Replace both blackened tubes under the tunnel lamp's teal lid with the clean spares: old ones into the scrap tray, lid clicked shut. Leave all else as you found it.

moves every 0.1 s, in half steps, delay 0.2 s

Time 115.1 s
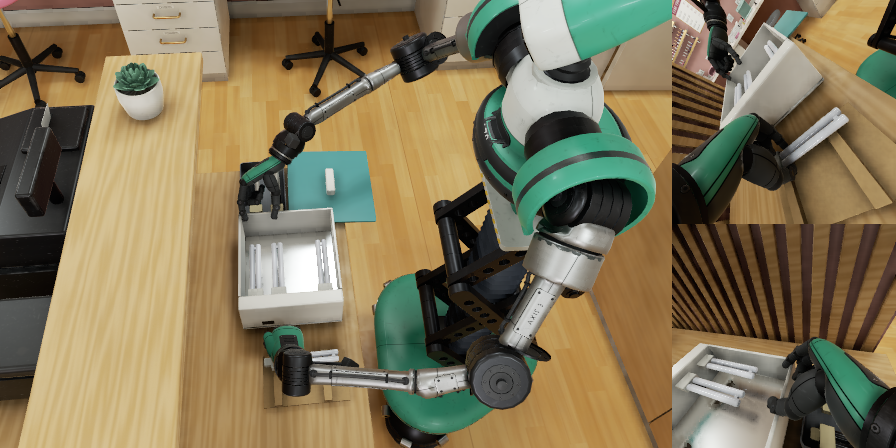C554 R463761445509573432401501489033t516514625i515579626m507543574r490540566l478539559e550712530 L481778365483599498512500401013t515473624i516434626m506457574r490460566l479461560e569714337

Lt500490497i501511496m500500497r500500497l501500497
Lt501485496i502514495
Lm500500497r500500497l501499497
Rt488500499 Lt501485496m500500497r500500497l501499497
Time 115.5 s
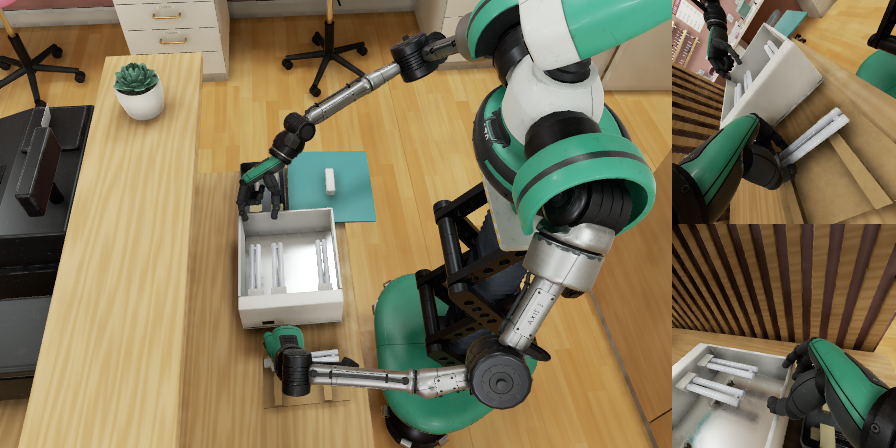C554 R463761445509573432401501488032t516514625i515579626m507543574r490540566l478539559e550712530 L481778365483599498512500401011t515473624i515436625m506457572r490460564l479461558e569714337

Lm500500497r500500497
Lm500500497r500500497l500500498
Ri499501499 Lm500500497r500500497l500500498
R502514513t488497498i499504499 L498496502
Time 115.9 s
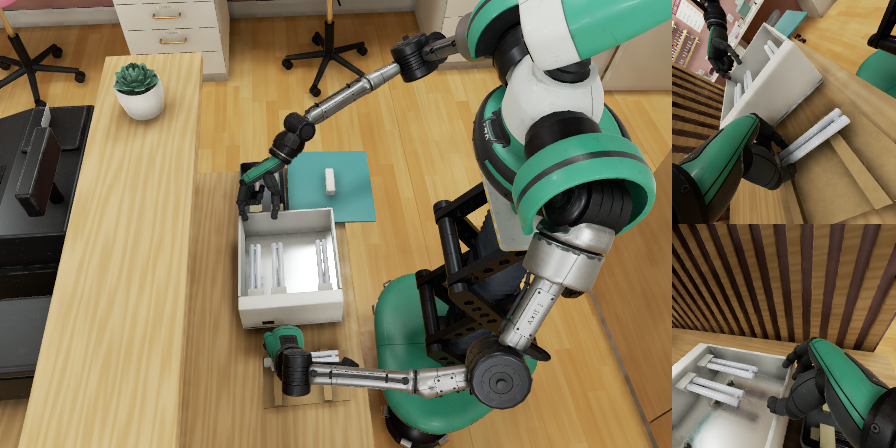C554 R463761445509573432401501488032t516514625i515579626m507543574r490540566l478539559e550712530 L481778365483599498512500401010t515472624i516436625m506457568r490460560l479460555e569714337

R500498508t488496498i499505499 L498472502m500500497r500499497l500499498
R504478503t488499499i499501500e499488514 L500444502
R520452504 L501416504
R542438504t501505500i501495501 L502400502m500499498r499499499l500499499
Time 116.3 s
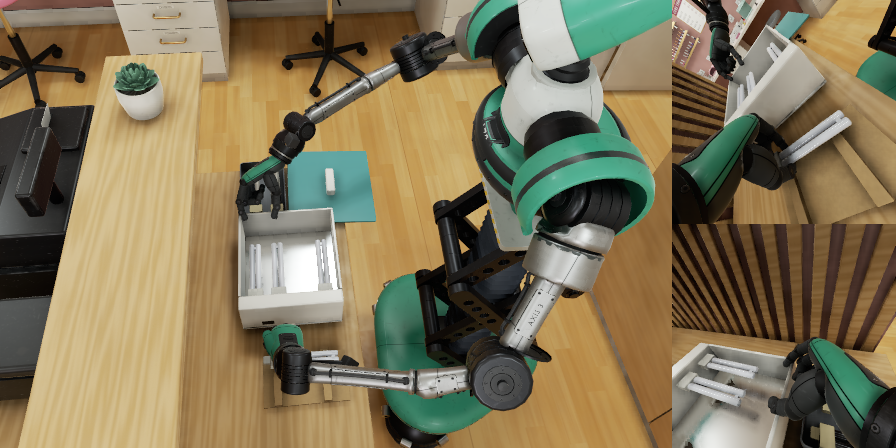C554 R463760444509573432401502489034t513513624i514583625m507543574r490540566l478539559e550712530 L481775365483599498513500401011t515472624i516436625m506456565r490459558l479460553e570714336

R573456502t508511500i501490500m500500497r500501498l501501498 L503402507500494500500
R593486501t509516498i502485498r500500497 L504420513500484498500
R579520503t504497500i500502500m499500501r500500501l500500501 L504444523502474498500m500499499r500498499
R548542503t502492501r500500502 L503464529502466498500
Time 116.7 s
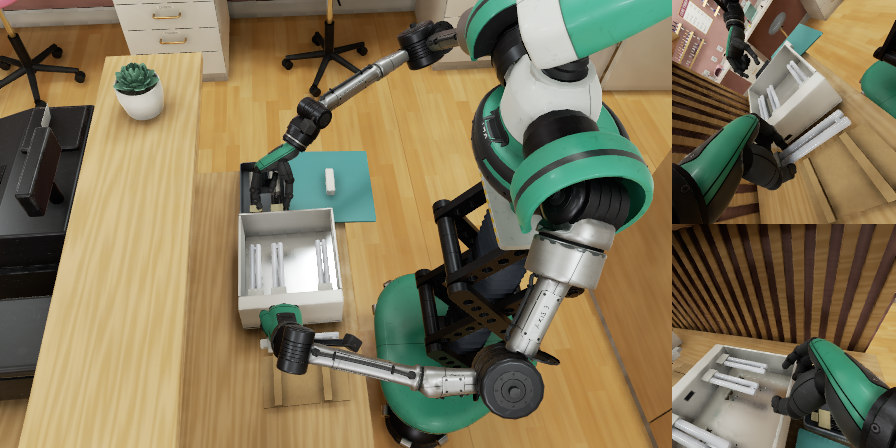C554 R474750446508574433401501489024t512520624i515575625m507543573r490541565l479539558e554709538 L481755367483599497516500401011t515472624i516436625m506456563r490458557l478459551e571709331

R522544504500498498500r500500502 L503480539502464498500
R507534505 L504486543500462498500
R500524508 L506494546500462500500
R500520508 L506498544502462500500
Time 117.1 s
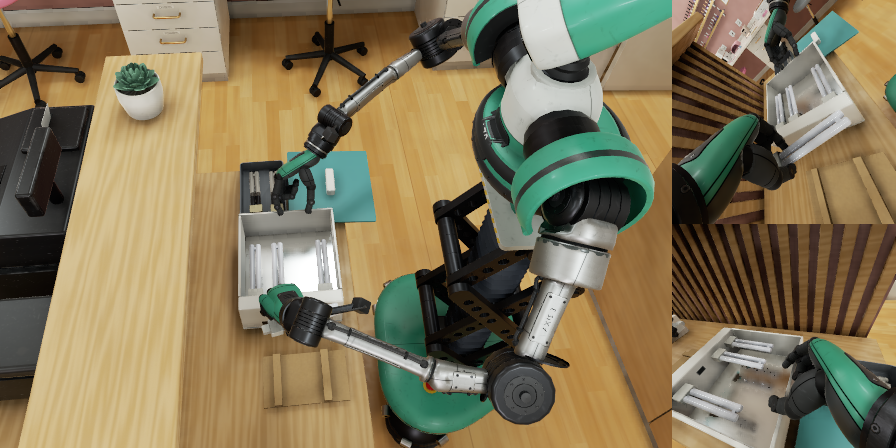C554 R483757447509574433401501488031t515515625i515579625m506543575r490540566l478539560e562710542 L481748373485599494539500408011t515472624i516436625m506455562r490457556l478458551e574708329

R500518508 L506500542502462498500
R500522508 L504500542502462498500
Rt497499499 L502500541500464500500
R500516508t495499499 L502500541500464500500
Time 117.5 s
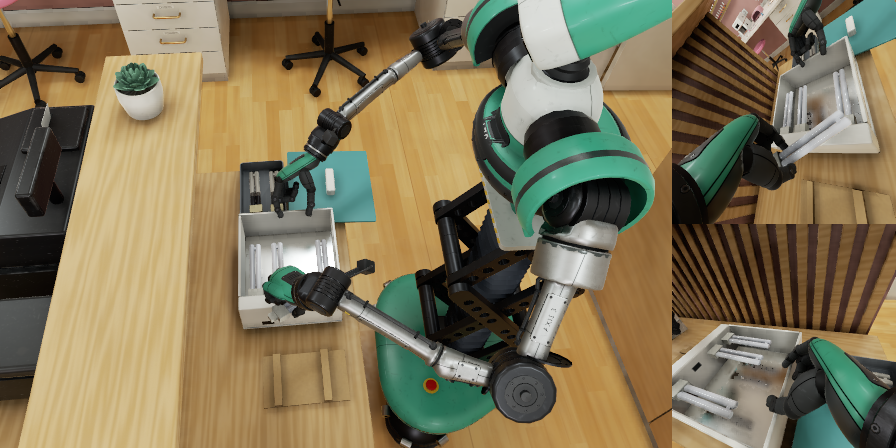C554 R483760447509573432401501488031t518515625i516579625m506543575r490540566l478539560e562710541 L483747382489599491563500423011t515472624i516436625m506455562r490457556l478458551e576711330

Rt494499499i498500500 L502500541500462498500
Rt493499500 L502498541500462498500
Rt492499500i497500500 L502498543500462500500
Rt491499500 L500500541500462500500
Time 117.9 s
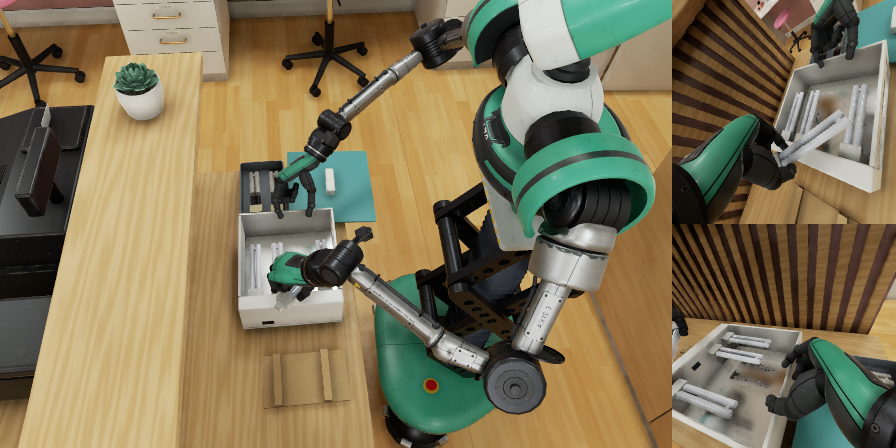C554 R483761447509573432401500488031t519515624i517579625m506543575r490540566l478539560e562710541 L484748390492599489582500443011t515472624i516436625m506455562r490457556l478458551e576716336

L502500541500462498500
Rt490499500i497500500 L502500541500462498500
Rt490499500 L502500543500462498500
Rt489499499 L502502543500462500500
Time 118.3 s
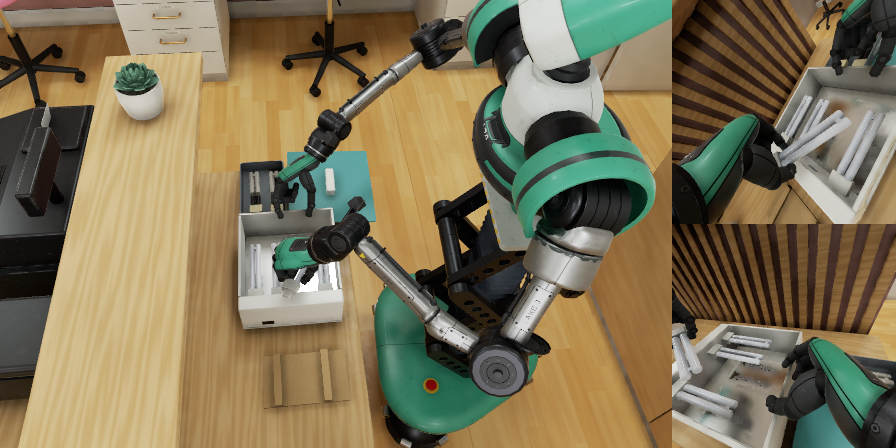C554 R483761447509573432401501488032t518515624i516579626m506543575r490540566l478539560e562710541 L484747398496599487595500468011t515472624i516436625m506455562r490457556l478458551e573722345

R500516510t489499499i497500499 L502506543500464500500
Rt488499499 L502512543500464498500
L501520537500468498500
Rt488499499i497501500 L499530524500474500500
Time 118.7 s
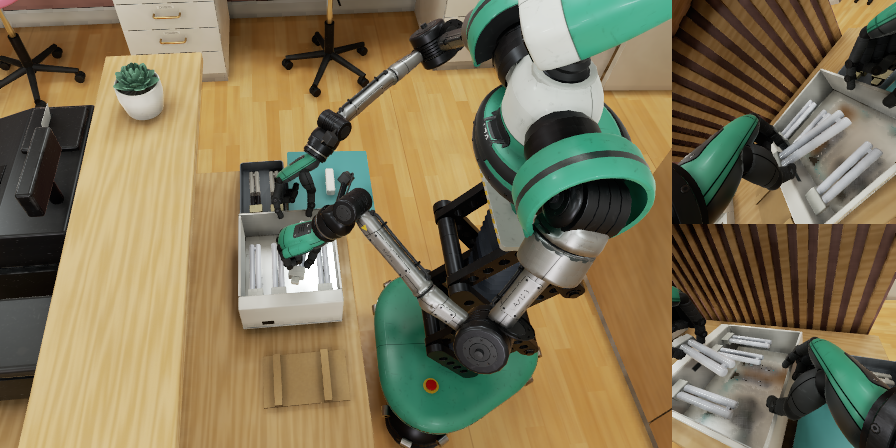C554 R483761447509573432401501488032t517514624i515579625m506543575r490540566l478539560e562710541 L485749408500599488600499498011t515472624i516436625m506455562r490457556l478458551e569728359

L500544512500486500500e506506513
Rt487500499 L499554506t502485496e510504500
L498552502e513504496
L498544498500500500500e513504496
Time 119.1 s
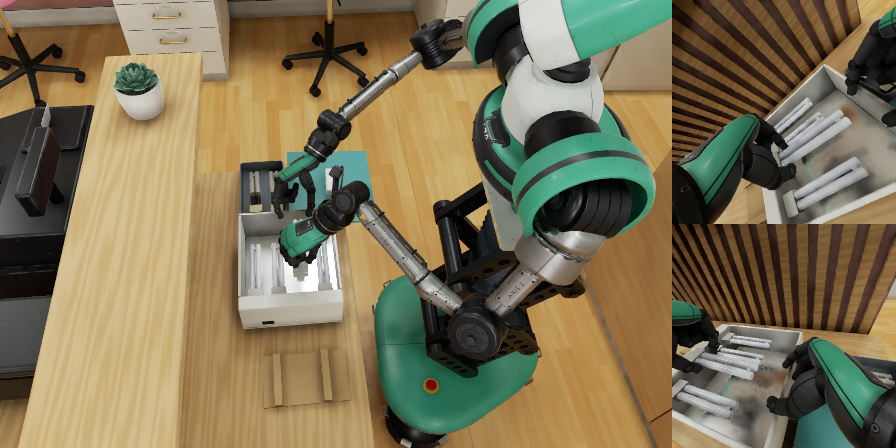C554 R483761447509573432401501488032t517514625i515579625m506543575r490540566l478539560e562710541 L486757411502599488599499511011t515472624i516436625m506455562r490457556l478458551e570729364

Ri498501500 L499532496e509502494
Rt487500498 L499524494
L499512496
hold
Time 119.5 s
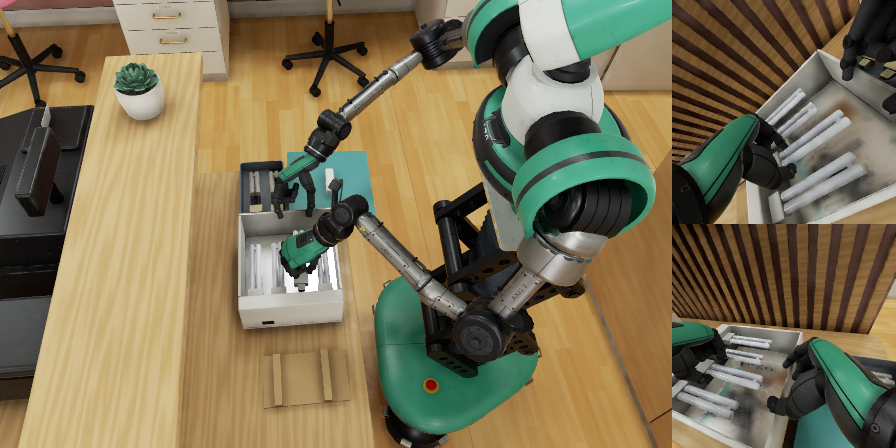C554 R483760447509573432401501488032t516514625i514579625m506543575r490540566l478539560e562711541 L486764410502599488599499511011t515472624i516436625m506455562r490457556l478458551e572730363

L498500502
Rt486499499i499501500
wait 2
Ri499501499 L500502498498498502500
L501504494497496504500
Rt485500498 L500504492
